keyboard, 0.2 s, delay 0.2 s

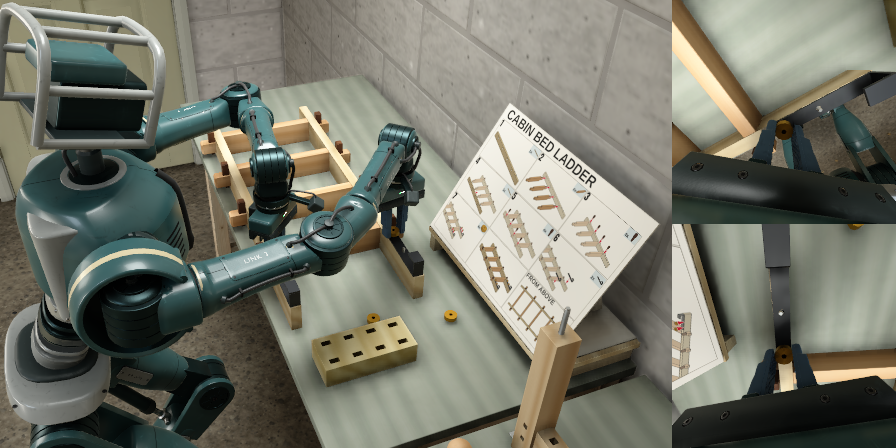R 120 882 1149, 1 100 0, -87 0 -48, 23. L -118 882 1064, 0 100 0, -40 0 -92, 22. Base. Camera 964, 0 60 80, 100 0 0

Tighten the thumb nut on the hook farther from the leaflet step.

R> d1 e2 x22 L> w1 e2 x22
